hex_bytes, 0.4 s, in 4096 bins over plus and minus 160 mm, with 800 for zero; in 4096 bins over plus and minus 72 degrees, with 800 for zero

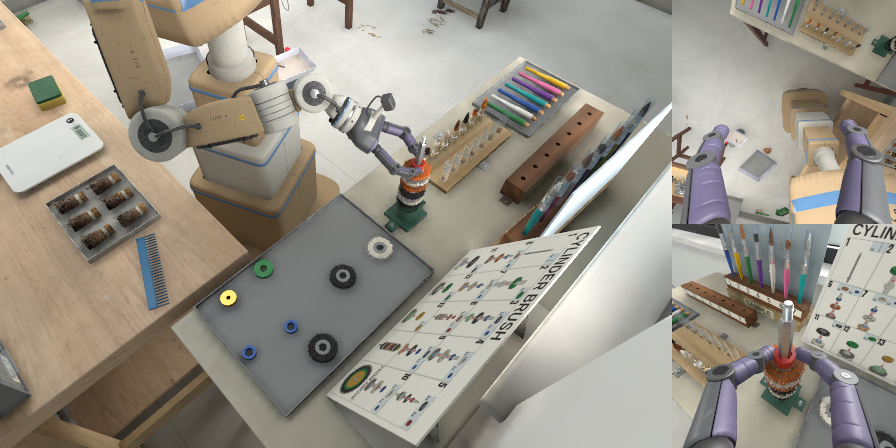R 158 629 559, 84 50 -23, -27 0 -96, 21, tips 0 -18 146, 0 20 146. L 197 325 1036, 0 100 0, -37 0 -93, 126, tips 0 75 146, 0 -74 147. Base. Camera 804, 0 83 55, 100 -1 0

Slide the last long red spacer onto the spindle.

800800800800800800C29800799814800884819800800800800800800000800800800800800800800800800
